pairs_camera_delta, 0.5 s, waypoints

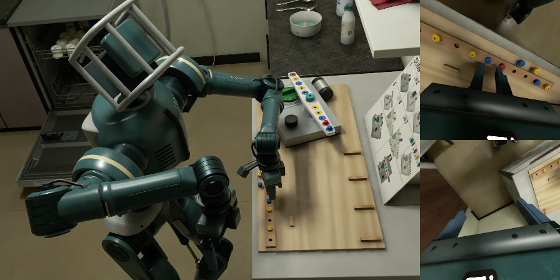R 27 223 1101, 13 74 66, 36 -66 66, 110. L 188 162 1565, 13 74 66, -16 -65 75, 23. Base. Camera 1236, -13 -74 -66

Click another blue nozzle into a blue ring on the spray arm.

R: position x=+0 y=+0 z=+0 | L: position x=-7 y=+9 z=-3 rotation rx=-0.1 ry=+0.1 rz=+0.1 | base forward=+0 left=+0 turn_left=+0.0
